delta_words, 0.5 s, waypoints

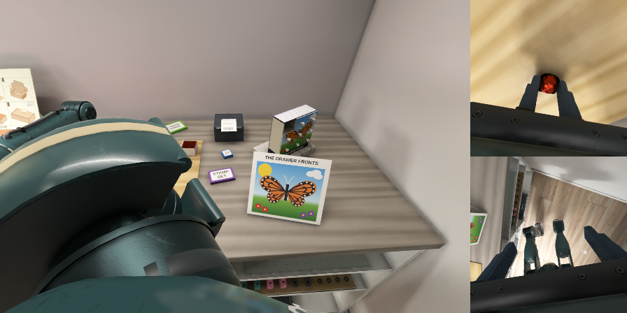R 370 153 32, 0 100 0, 55 0 -84, 110. L -405 464 475, 0 100 0, 71 0 -70, 28. Base. Head 57 40. Camera 504, 0 65 76, 100 0 0

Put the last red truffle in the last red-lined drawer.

R right 0 L right 67 up 39 away 38 cw 15 close 3 B500500500 E496500
